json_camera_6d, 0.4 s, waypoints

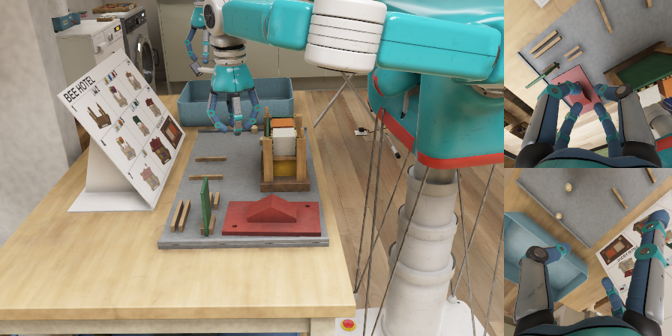R -110 -295 1203, 4 89 44, -100 2 4, 68, tips 0 -41 123, 94 0 111, 0 41 123, -96 0 108. L -34 -85 913, 5 89 45, -20 -43 88, 29, tips 0 21 123, 22 0 123, 0 -21 123, -22 0 123. Base. Camera 515, -4 -89 -45
{"right": {"position": [-0.110, -0.295, 1.203], "rotation": [-0.032, 0.446, -0.894, -0.999, 0.019, 0.045], "gripper": 0.068, "thumb": [0.000, -0.041, 0.123], "index": [0.094, 0.000, 0.111], "middle": [0.000, 0.041, 0.123], "ring": [-0.096, 0.000, 0.108]}, "left": {"position": [-0.034, -0.085, 0.913], "rotation": [-0.979, 0.133, -0.153, -0.196, -0.431, 0.881], "gripper": 0.029, "thumb": [0.000, 0.021, 0.123], "index": [0.022, 0.000, 0.123], "middle": [0.000, -0.021, 0.123], "ring": [-0.022, 0.000, 0.123]}, "base": [0.000, 0.000, 0.000]}

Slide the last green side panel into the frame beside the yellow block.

{"right": {"position": [-0.110, -0.295, 1.203], "rotation": [-0.032, 0.446, -0.894, -0.999, 0.019, 0.045], "gripper": 0.069, "thumb": [0.000, -0.041, 0.123], "index": [0.097, 0.000, 0.108], "middle": [0.000, 0.041, 0.123], "ring": [-0.095, 0.000, 0.109]}, "left": {"position": [-0.084, -0.022, 0.844], "rotation": [-0.771, 0.310, -0.557, -0.636, -0.322, 0.701], "gripper": 0.029, "thumb": [0.000, 0.021, 0.123], "index": [0.022, 0.000, 0.122], "middle": [0.000, -0.021, 0.122], "ring": [-0.022, 0.000, 0.123]}, "base": [0.000, 0.000, 0.000]}
